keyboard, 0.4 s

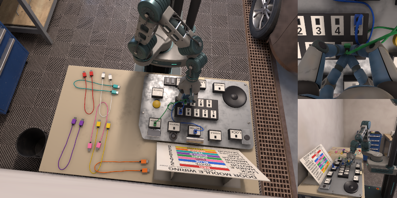R 203 998 412, -3 97 -24, -64 17 75, 9, tips 0 -18 156, 18 0 156, 0 9 152, -8 0 152. Base. Camera 1074, 1 93 38, 100 -1 0

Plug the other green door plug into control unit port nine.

> f7 s1 x9
